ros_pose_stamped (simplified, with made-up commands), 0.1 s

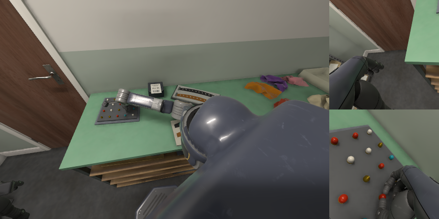R 621 -283 17, 0 0 -100, 90 -45 0, 1, tips 18 33 106, 19 56 109, 6 44 65, -10 40 58, -21 40 52. L 441 220 150, 0 0 -100, -100 0 0, 96, tips 15 12 123, 21 -106 124, 4 -106 125, -13 -107 122, -28 -104 102. Base. Head -50 48. Camera 84 -60 598, 43 -51 -75, -76 -65 0
right_pose: {position: {x: 0.6211, y: -0.2827, z: 0.0171}, orientation: {x: 0.850, y: 0.527, z: -0.001, w: 0.001}}
right_gripper: {position: 0.0014}
right_thumb: {thumb_x: 0.0181, thumb_y: 0.0335, thumb_z: 0.1065}
right_index: {index_x: 0.0195, index_y: 0.0562, index_z: 0.1085}
right_middle: {middle_x: 0.0064, middle_y: 0.0436, middle_z: 0.0647}
right_ring: {ring_x: -0.0095, ring_y: 0.0405, ring_z: 0.0578}
right_little: {little_x: -0.0214, little_y: 0.0405, little_z: 0.0524}
left_pose: {position: {x: 0.4415, y: 0.2201, z: 0.1497}, orientation: {x: 0.707, y: -0.707, z: -0.001, w: 0.001}}
left_gripper: {position: 0.0960}
left_thumb: {thumb_x: 0.0150, thumb_y: 0.0120, thumb_z: 0.1231}
left_index: {index_x: 0.0211, index_y: -0.1057, index_z: 0.1242}
left_middle: {middle_x: 0.0040, middle_y: -0.1062, middle_z: 0.1253}
left_ring: {ring_x: -0.0125, ring_y: -0.1069, ring_z: 0.1215}
left_little: {little_x: -0.0281, little_y: -0.1044, little_z: 0.1022}
base: {forward: 0.0000, left: 0.0000, turn_left: 0.000}
head: {pan: -0.867, tilt: 0.841}

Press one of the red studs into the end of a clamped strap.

right_pose: {position: {x: 0.6209, y: -0.2826, z: 0.0214}, orientation: {x: 0.850, y: 0.527, z: -0.001, w: 0.001}}
right_gripper: {position: 0.0000}
right_thumb: {thumb_x: 0.0184, thumb_y: 0.0384, thumb_z: 0.1033}
right_index: {index_x: 0.0205, index_y: 0.0481, index_z: 0.1034}
right_middle: {middle_x: 0.0064, middle_y: 0.0435, middle_z: 0.0639}
right_ring: {ring_x: -0.0100, ring_y: 0.0413, ring_z: 0.0570}
right_little: {little_x: -0.0212, little_y: 0.0408, little_z: 0.0519}
left_pose: {position: {x: 0.4416, y: 0.2200, z: 0.1496}, orientation: {x: 0.707, y: -0.707, z: 0.000, w: 0.000}}
base: {forward: -0.0002, left: 0.0000, turn_left: 0.000}
head: {pan: -0.865, tilt: 0.841}
